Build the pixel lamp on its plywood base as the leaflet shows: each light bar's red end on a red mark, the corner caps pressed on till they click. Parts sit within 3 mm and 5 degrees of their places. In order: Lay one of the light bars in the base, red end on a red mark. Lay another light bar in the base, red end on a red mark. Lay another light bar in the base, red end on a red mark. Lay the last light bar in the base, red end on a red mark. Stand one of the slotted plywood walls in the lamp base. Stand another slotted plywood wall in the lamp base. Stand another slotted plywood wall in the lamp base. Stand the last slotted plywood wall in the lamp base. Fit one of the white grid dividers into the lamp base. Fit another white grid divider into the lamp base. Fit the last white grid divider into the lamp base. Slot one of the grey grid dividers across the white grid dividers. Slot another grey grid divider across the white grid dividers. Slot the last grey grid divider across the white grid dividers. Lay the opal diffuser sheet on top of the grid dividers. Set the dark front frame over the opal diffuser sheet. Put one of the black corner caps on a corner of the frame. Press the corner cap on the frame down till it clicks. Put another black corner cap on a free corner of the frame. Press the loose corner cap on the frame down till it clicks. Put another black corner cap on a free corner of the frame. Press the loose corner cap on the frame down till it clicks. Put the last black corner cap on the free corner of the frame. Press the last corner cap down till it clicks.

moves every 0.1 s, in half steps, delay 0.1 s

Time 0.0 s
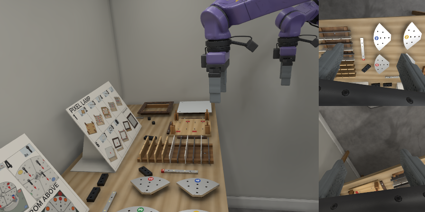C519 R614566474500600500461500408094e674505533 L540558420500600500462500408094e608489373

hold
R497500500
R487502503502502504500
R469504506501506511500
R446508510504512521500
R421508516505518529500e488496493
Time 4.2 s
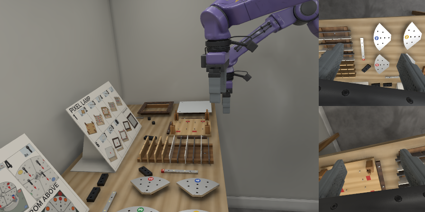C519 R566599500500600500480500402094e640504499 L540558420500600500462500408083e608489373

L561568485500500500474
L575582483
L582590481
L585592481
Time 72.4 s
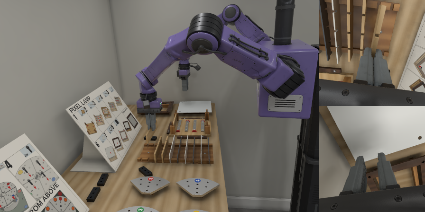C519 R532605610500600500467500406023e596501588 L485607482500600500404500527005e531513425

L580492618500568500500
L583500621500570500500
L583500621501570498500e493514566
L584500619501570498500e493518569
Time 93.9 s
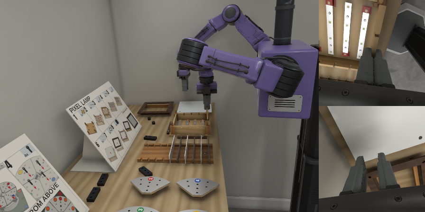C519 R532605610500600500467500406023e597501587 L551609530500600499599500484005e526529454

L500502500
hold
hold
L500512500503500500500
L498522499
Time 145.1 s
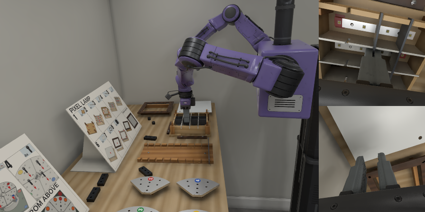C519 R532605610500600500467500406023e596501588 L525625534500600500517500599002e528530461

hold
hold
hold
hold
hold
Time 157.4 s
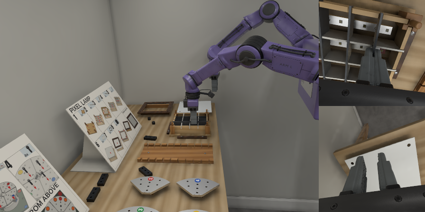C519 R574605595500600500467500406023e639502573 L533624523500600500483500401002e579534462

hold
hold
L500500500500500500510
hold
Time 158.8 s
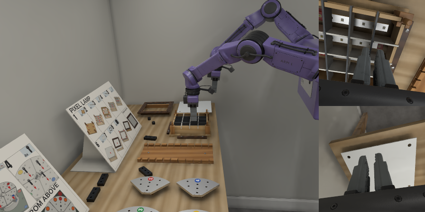C519 R572607596487599505483503402014e642500574 L533617521500600500483500401012e580527460

R481514498535434543500 L540472378e510400411
R484510495537434543500 L541486369
R485504493539436544500 L543490367
R486500492542438544500 L544492366
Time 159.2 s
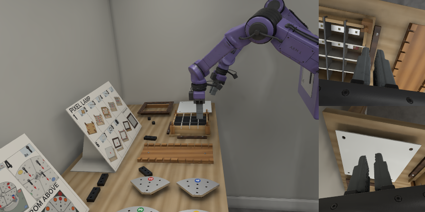C519 R569610596461591513517521404014e646498574 L539610504499600500483500401012e582510447

R489496488542440544500 L545490367
R490492487545444544500 L544492366
R490488484548446546500 L542492365
R493488484549452547500 L544492366e534458407
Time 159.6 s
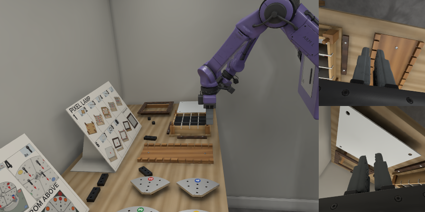C519 R568610594435575514540549422014e638496563 L546608483499600501483500401012e587499433

R497490485551456549500e444542493 L544492369
R503490484552462550500e452550518 L544492369
R507488485554468551500 L543492373
R510484485555476552500 L540494381
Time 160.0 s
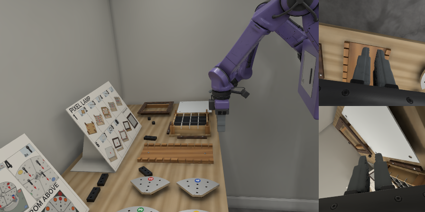C519 R567609591415551512540578451014e628502559 L553606461499600501483501401012e593492417

R514480486555484552500 L533496401
R518482487554494554500 L525498425
R522502492546502548500 L515498456
R522530498537508540500e464606545
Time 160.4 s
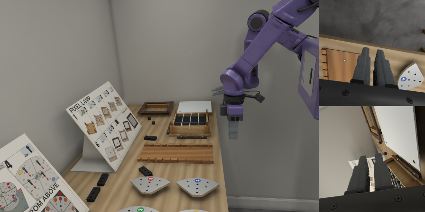C519 R569606589404525512522595479014e621512564 L558606445499600501483501401012e601489405

R516560503524508524500
R507578503
R503588503 L498500499
R501588498
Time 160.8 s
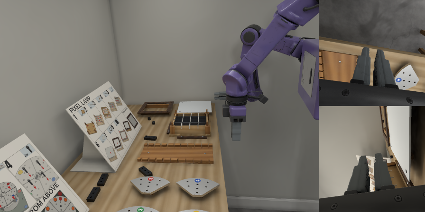C519 R572613588402501517501600500014e616529570 L560605441500600500483500401012e602489403

R501580498
R501566498
R500544500
R502522501500500500500
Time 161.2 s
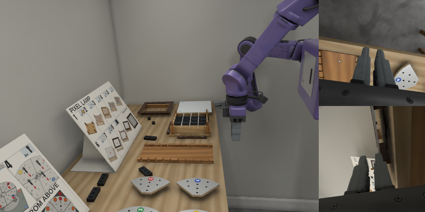C519 R572626588402500517500600500014e613544572 L559605441500600500483500401012e602489403

hold
hold
hold
R485496503
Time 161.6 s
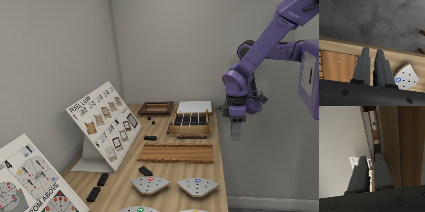C519 R572629588402500517500600500014e613547572 L559605441500600500483500401012e602489403

R469496506
R458496507
R459498506
R472498503
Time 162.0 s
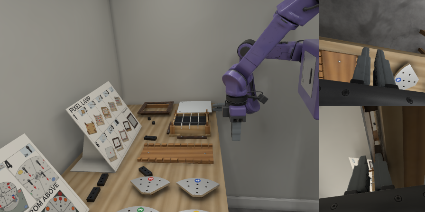C519 R568629589402500517500600500014e613546572 L559605441500600500483500401012e602489403

hold
hold
R500500500
R500500500500500500486
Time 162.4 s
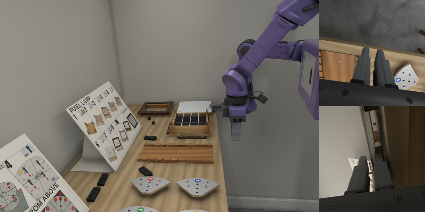C519 R565629589402500517500600500014e613545572 L559605441500600500483500401012e602489403

hold
hold
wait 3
R500482500e505482504
R500460500e509460505
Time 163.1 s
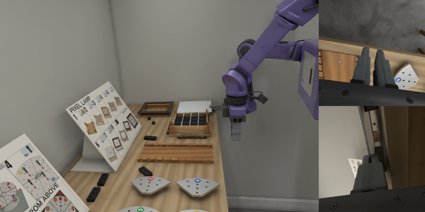C519 R565629589402500517500600500002e613545572 L559605441500600500483500401012e602489403

R500428497
R498406486
R491410457
R482426424
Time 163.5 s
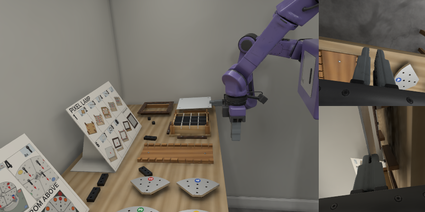C519 R565620589402501517501600500002e614536572 L559605441500600500483500401012e602489403

R474458392
R470480378e484484456
R470494371500498503500e478502457
R469498370e477510456
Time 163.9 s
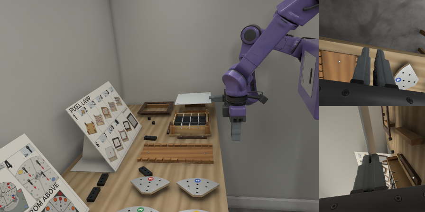C519 R561611574402501518501600500002e614526565 L559605441500600500483500401012e602488404

R470498368e475512449
R470498368e476514447
R470500368e476518447
R472500369e477520446
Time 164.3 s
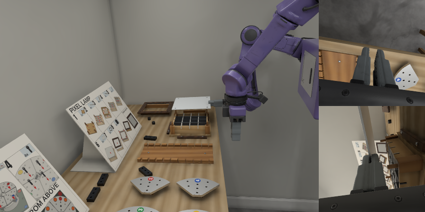C519 R556610553402500518500600500002e610528557 L559605441500600500483500401012e602488404

R472498375e480522445
R475500385e481522447
R481510412e484528456
R487520443e485532467
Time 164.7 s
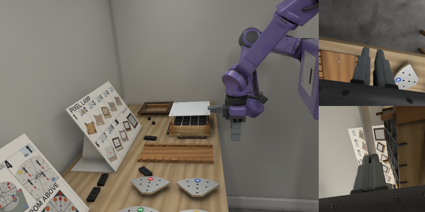C519 R552611532402500518500600500002e607531549 L559605441500600500483500401012e602489404

R496520473
hold
R501504498
R500500500500500503500
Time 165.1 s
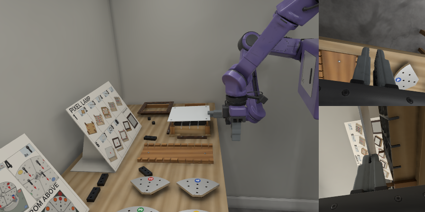C519 R550613525401500517500600500002e605535545 L559605441500600500483500401012e602488404

hold
hold
R500498500502500501500
R503502500
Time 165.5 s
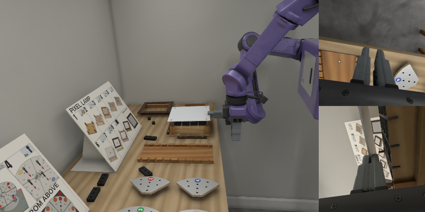C519 R550614525401500517500600500002e605535544 L559605441500600500483500401012e602488404

R506508499503500503500
R507514498502500504500
R504512498
hold
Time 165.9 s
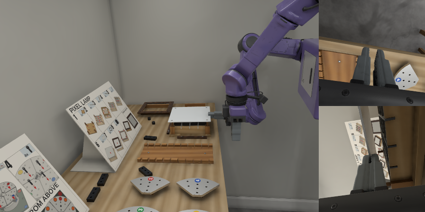C519 R551615525401498517499600501002e604536543 L559605441500600500483500401012e602488404

R500502500
hold
R502500501
hold
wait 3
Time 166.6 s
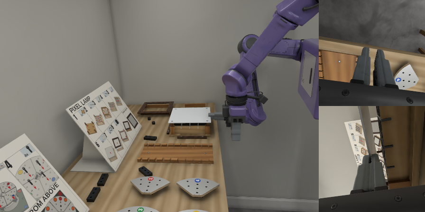C519 R551616525401498517498600501002e604537542 L559605441500600500483500401012e602488404

R500500500
R500502500
R500504500
R500506500
R500508500
R500510500
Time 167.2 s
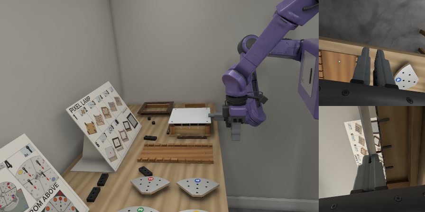C519 R551617525401498517498600501002e604538542 L559605441500600500483500401012e602488404

R500514500
R500516500
R500516500
R500514500
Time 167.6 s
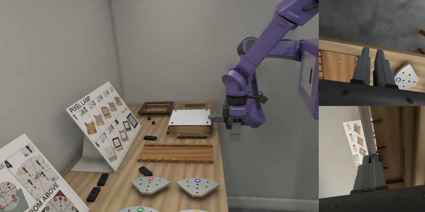C519 R551619525401498517498600501002e603540541 L559605441500600500483500401012e602488404

R500512500
R500508500
R500504500
hold
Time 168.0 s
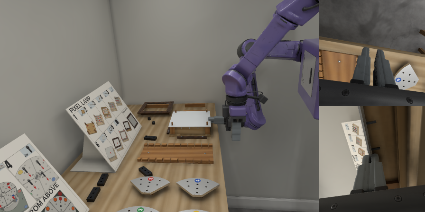C519 R551621525401498517498600501002e603542541 L559605441500600500483500401012e602488404

hold
R500500500501500498510
hold
hold
hold
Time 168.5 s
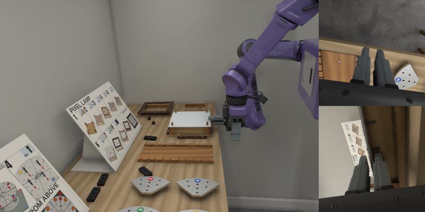C519 R551621525401499517499600501012e603542541 L559605441500600500483500401012e602488404

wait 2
R518500497e499502494
R535496495e500496484
R545470492e504472483
R536438493e512442489
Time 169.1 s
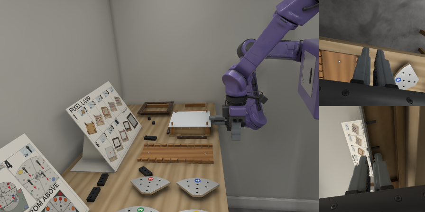C519 R553621524401499517499600501012e603542540 L559605441500600500483500401012e602488404

R522402495e522412510
R510388498e532400531
R503396500e535410536
R500418503e532432531
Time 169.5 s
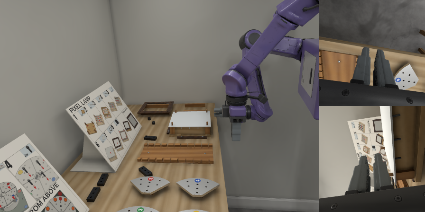C519 R558609523401499517499600501012e606530541 L559605441500600500483500401012e602488403

R499450502500500503500e519460518
hold
hold
hold
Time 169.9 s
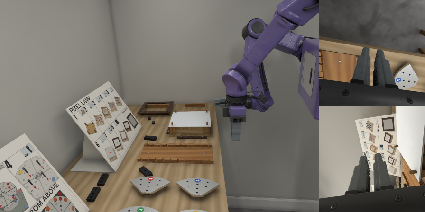C519 R558598524402499517499600501012e610521545 L559605441500600500483500401012e602488404

R500500500
hold
R499502502493498499528
R492506507480494496500
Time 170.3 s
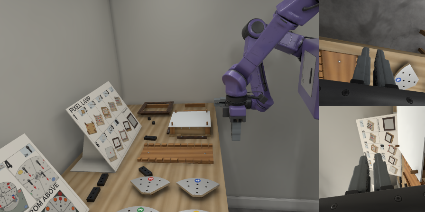C519 R558598523402498517498600501012e610521545 L559605441500600500483500401012e602488404

R483512515462488493500
R474516523442482486500
R469522529425482481500
R467526535415484475500e571524657
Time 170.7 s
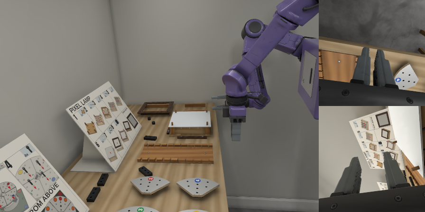C519 R555600526401506510503598479040e612522555 L559605441500600500483500401012e602488404

R470528537413492468500e581528645
R473528540414500464500e586528629
R476528540415508459500
R479528542417516456500
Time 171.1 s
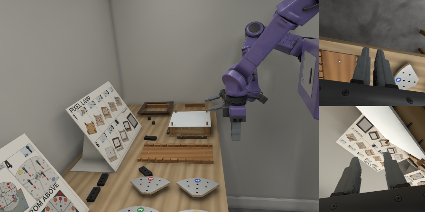C519 R549604532403525499520575437040e623526579 L559605441500600500483500401012e602488403

R482526545420522453500
R486524546422530453500
R491522547427536454500
R492518545430544454500e532492518
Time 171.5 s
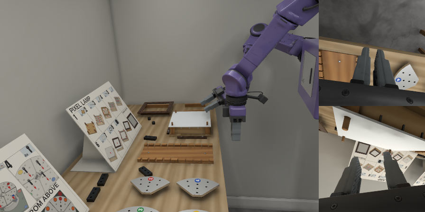C519 R546609539412548495523533408040e635528591 L559605441500600500483500401012e602488403

R494514546435548453500
R496508546438554453500
R499504546442558454500
R504502547445562453500e499460479
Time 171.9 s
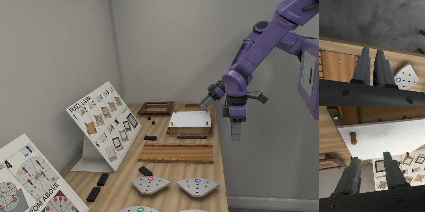C519 R545611547427568496499493400040e639526593 L559605441500600500483500401012e602488404

R505500548448568456500e497470482
R505502548451570455500e494484488
R508504548455574456500e491498492
R510506544460576455500
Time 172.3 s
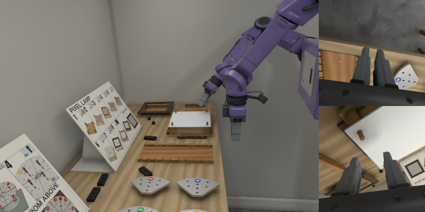C519 R546611555445583498458470414040e639520590 L559605441500600500483500401012e602488404

R513508544464578456500
R513508544468580456500
R513506544474582459500
R516506544479584460500
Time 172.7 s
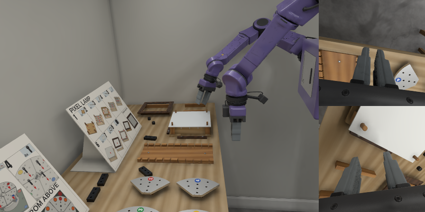C519 R548612563467594500419472448040e636522589 L559605441500600500483500401012e602488403

R516504544483586461500
R516504541487584462500
R514502537492574465500
R510500529494558472500
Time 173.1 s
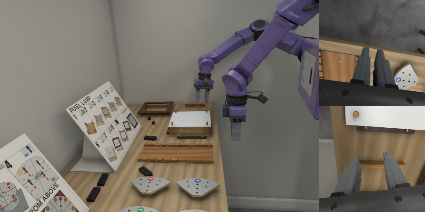C519 R550613570489599501401489495040e632524586 L559605441500600500483500401012e602488403

R508500519497538482500
R504498511498520490500
hold
hold
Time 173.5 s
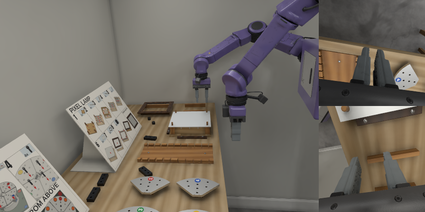C519 R551613573500600500402500517040e628525583 L559605441500600500483500401012e602488403

hold
hold
B505500500
B514500500
B526500500
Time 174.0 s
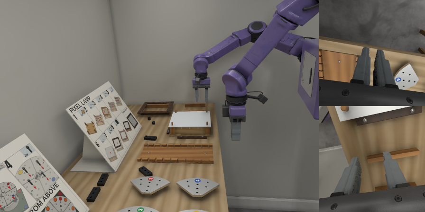C519 R551613573500600500402500517040e627525583 L559605441500600500483500401012e602488404

B537500500
B547500499
B555500499
B562500499
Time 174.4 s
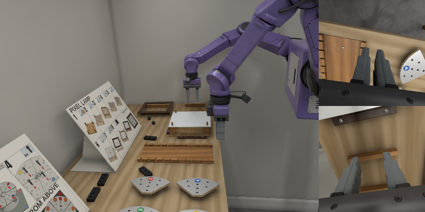C519 R536613578500600500402500517040e615525588 L544605447500600500483500401012e589488408

B567500500
B571500499
B574500499
B575500499
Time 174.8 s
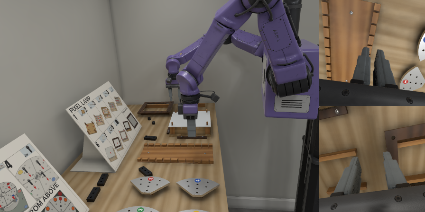C519 R511613587500600500402500518040e591525596 L519605456500600500483500401012e565488417

B574500500
B570500499
B565500499
B559500499
